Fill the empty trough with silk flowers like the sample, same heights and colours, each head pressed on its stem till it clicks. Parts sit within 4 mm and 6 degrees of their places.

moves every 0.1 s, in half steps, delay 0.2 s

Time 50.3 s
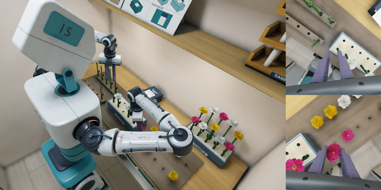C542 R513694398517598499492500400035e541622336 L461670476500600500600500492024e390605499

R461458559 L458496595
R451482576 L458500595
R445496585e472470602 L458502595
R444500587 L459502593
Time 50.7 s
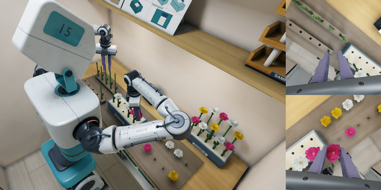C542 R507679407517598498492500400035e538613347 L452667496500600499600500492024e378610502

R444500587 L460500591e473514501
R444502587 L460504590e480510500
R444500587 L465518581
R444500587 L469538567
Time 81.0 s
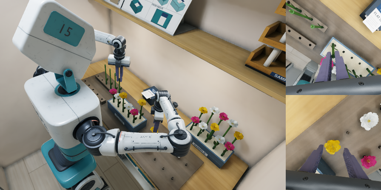C542 R536714415500600500492500400058e543635341 L475674476500600500600500491011e403605497

hold
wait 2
R499518502 L506502487
R500536504 L513504477
R501544503 L510506483
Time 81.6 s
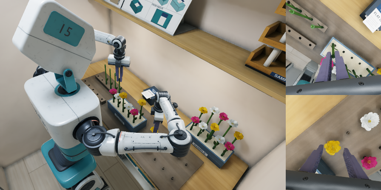C542 R537715415500600500492500400058e544635341 L475674476500600500600500491011e403605497

R500542500500500500492 L503508495
R500528500 L499512502
R499512502 L499520502
R500504500 L500530500
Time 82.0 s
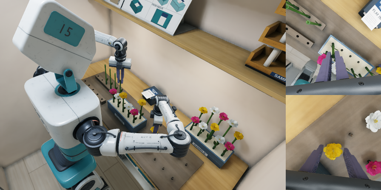C542 R537723415500600500491500400058e544639342 L477675473500600500600500491011e406605496

L501538498
R500500500500500500492 L498534499
L500524500500500500513
R500500500500500500492 L500514500
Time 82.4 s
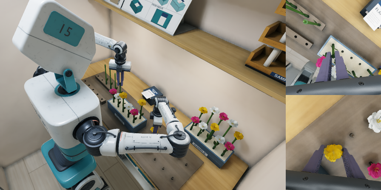C542 R537725415500600500492500400050e544640343 L477682473500600500600500491011e406607498

hold
hold
R500500500500500500492
hold
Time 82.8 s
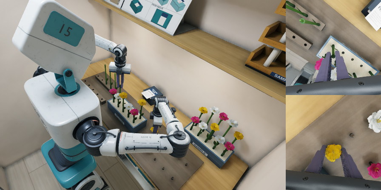C542 R537725415500600500492500400042e544640343 L477685473500600500600500491022e407609498

hold
R500500500500500500492 L500498500
R500496500 L500494500
R500480500500500500492e499486502 L500478500
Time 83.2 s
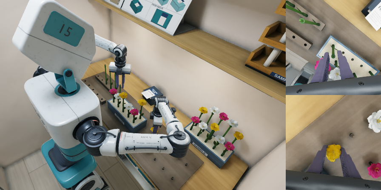C542 R537725415500600500492500400037e544640343 L477685473500600500600500491024e407609498

R499458502e499476497 L500462500
R498428504e497466496 L496450505
R496408505 L491448514e481480493
R489396508 L476464537e465490504
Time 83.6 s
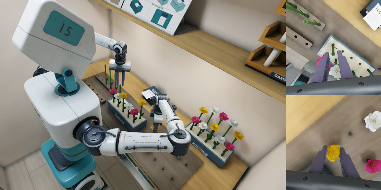C542 R536718416500600500492500400036e544637342 L477679473500600500600500491024e406607498

R485394513 L460484561e449506516
R485396517 L451498576e439516522
R484396519 L448500584e437520521
R483398518 L447500586500500500500e437522517
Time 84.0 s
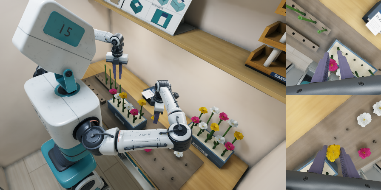C542 R535698417500600500491500400035e543628342 L472673481500600500600500491024e399605498

R480402519 L445500585e441522512
R473416529 L445500585e447522510
R464436539 L445500585e453518507
R448464555 L447502586
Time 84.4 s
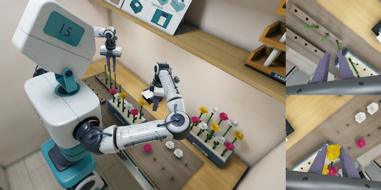C542 R531675421500600500492500400035e540618348 L460673500500600499600500491024e385610503

R434484571 L449500580
R428498579 L460500561
R426504578 L474500541
R427506576 L488500521
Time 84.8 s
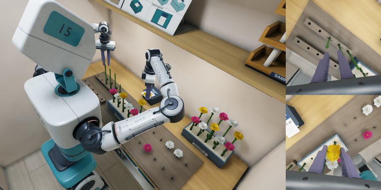C542 R518666435500600499492499400035e535612361 L447673520500600499600500491024e375615504

R427508576e455492578
R427510576e448494577
R426512578e442498577
R429516577
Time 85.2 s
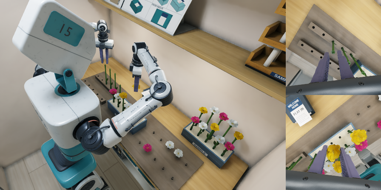C542 R501667453500600499491499400035e526610381 L445673524500600500600500491024e373616504

R434516571
R448514555
R464510539
R482504520
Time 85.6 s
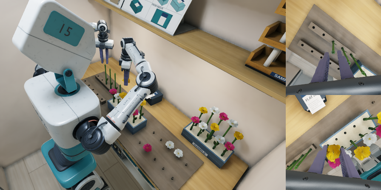C542 R486670469500600499492499400035e513611398 L445673524500600500600500491024e373616504

hold
hold
hold
hold
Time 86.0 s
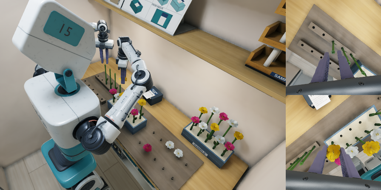C542 R482671472500600500492500400035e507613402 L445673524500600500600500491024e373616504

hold
R479510503 L500518500
R460520506 L501534503
R470524504 L499538502
R490520502 L500532500500500500492
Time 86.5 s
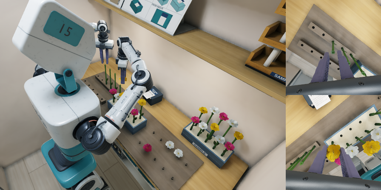C542 R481672473500600500491500400035e507613403 L445674524500600500600500491024e373617504

R500518500500500500492 L501520498
R501516498500500500492 L500508500
R501518498500500500492
R501518498
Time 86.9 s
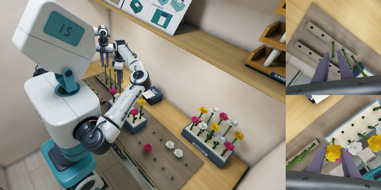C542 R477677473500600500492500400041e506615405 L445681524500600500600500491024e372619505

R500518500500500500492e503504499 L502500501500500500494
R500516500e501500498
R501518498 L500500500500500500496
R503516499
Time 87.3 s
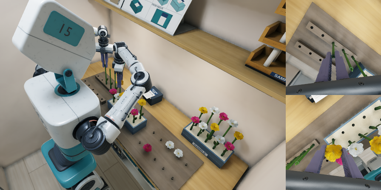C542 R477679473500600500491500400045e507616404 L445681524500600500600500491011e372619505

R503508499 L501500503500500500496
R501498498
R501486498
R501472498
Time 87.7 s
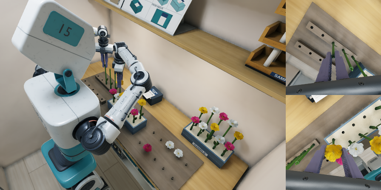C542 R477679473500600501491501400045e507616404 L445681524500600500600500491011e372619505

R501478498
hold
hold
R502512501 L500494500
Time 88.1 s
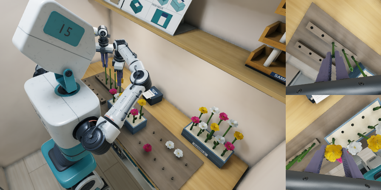C542 R477676473500600500491500400045e506614404 L445681524500600500600500491011e372619505

R502524501 L501488498e500488496
R501522498 L501478498
R501512498500500500513 L500470500
L500462500
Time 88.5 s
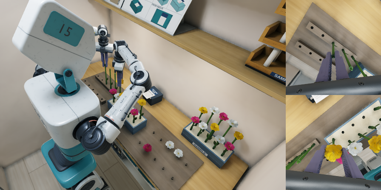C542 R477678473500600500492500400045e506615404 L445680524500600500600500491011e372618505

L500456500
L500452500
R500498500 L499452497
R500478500 L500456491
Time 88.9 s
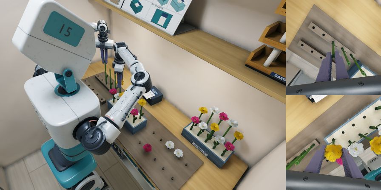C542 R477679473500600500492500400045e507616404 L445672524500600500600500491011e373615504

R500456500 L497462488
R501438498 L494474480
R506432492e489464490 L494484471
R523452473 L495492463
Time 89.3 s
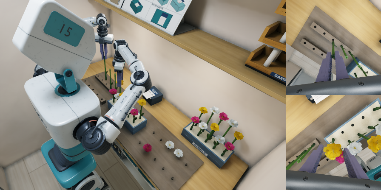C542 R477675473500600500491500400058e506614404 L444662522500600500600500491011e374612503

R546482453 L499498455
R564500435 L507500452
R573506424 L514500451e503488495
R577508421 L522500453e513484495
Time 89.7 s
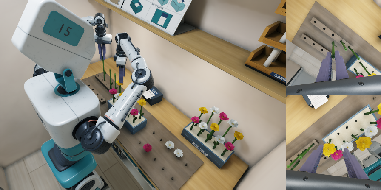C542 R482665467500600500492500400058e510609398 L443660514500600500600500491011e372611502

R577508421 L527500455e521486497
R577508421 L531500457e526486497
R577510421 L532500460e527486495
R575508420e540510415 L534500461
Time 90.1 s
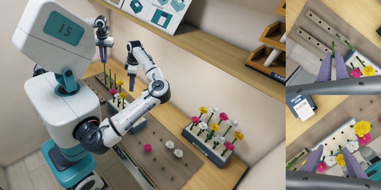C542 R499666450500600501492501400058e526610381 L448660504500600500600500491011e374608501

R575508420e533512414 L534500461
R574512422e529518414 L534500461
R573520424e524524416 L537500464
R572532426 L537500469
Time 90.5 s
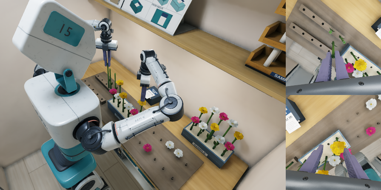C542 R516668432500600501492501400058e536613361 L455660495500600500600500491011e381605500

R569544428 L537500473
R566554434 L542500482
R563560437 L544500492
R561564436 L547500500
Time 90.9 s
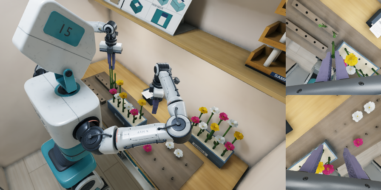C542 R531675416500600501492501400058e540620342 L463660488500600500600500491011e390602498

R561564436e496532438 L547500502
R561564436e491528438 L546500497
R563564437 L544500490
R561564436 L542500480
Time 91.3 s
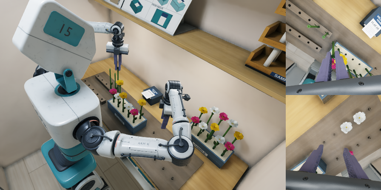C542 R545689401500600500492500400058e541629327 L473660487500600500600500491011e400602496

R561562436 L539500474
R560562438 L533500471
R558560441 L527500471
R546548453 L526500468e525490481
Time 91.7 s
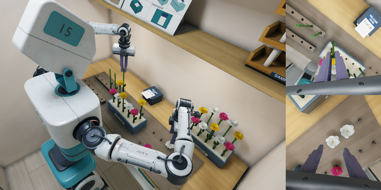C542 R559703387499600500492500400058e538636315 L483660483500600500600500491011e409601493

R530532468 L526500464
R515516483 L524498458
R504504495 L525500456
L524500454
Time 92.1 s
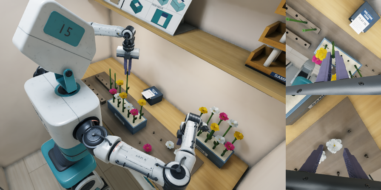C542 R569714376499600500492500400058e536640309 L489660475500600500600500491011e415600489

L522500453
L520500452
L520500452
L522502453
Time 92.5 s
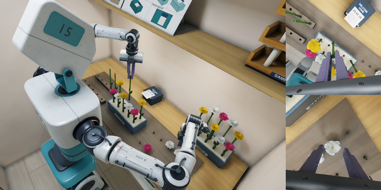C542 R570715376500600500492500400058e536640309 L494659465500600500600500491011e422599484

L521504455
L520504457e523494473
L519504458
L517504464
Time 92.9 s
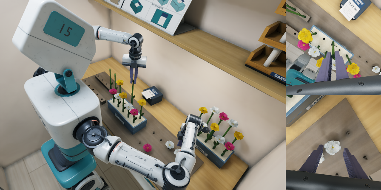C542 R569715376500600500492500400058e536640309 L498660455500600500600500491011e428599479

L514506471
L509506480
L506504487
hold
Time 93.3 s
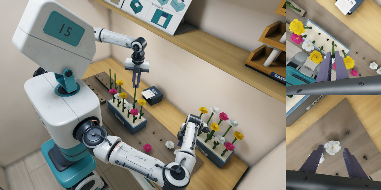C542 R569714376500600500492500400058e536640309 L502661447500600500600500491011e432598474

L501500498
hold
hold
R499518502 L502502486
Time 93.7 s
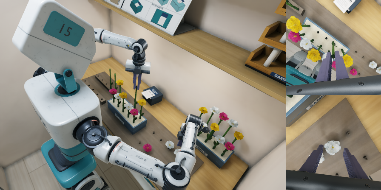C542 R569714376500600500492500400058e536640309 L503662445500600500600500491011e433598473

R500536504 L506504474
R501544503 L506506478
R500544500500500500492 L502508492
R500530500 L500514500
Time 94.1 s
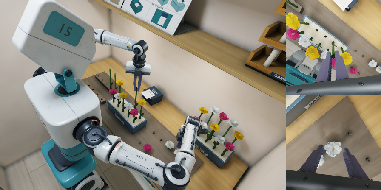C542 R569720376500600500492500400058e536640310 L504662441500600500600500491011e435598471

R499512502e500496504 L499520502
R500504500500500500492 L499530502
L500536500
R500500500500500500492 L500534500
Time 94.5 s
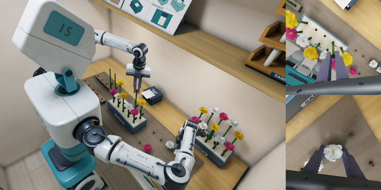C542 R569725376500600500491500400046e537641311 L504666441500600500600500491011e435599472

L500526500500500500513
L500514500
R500500500500500500492
hold
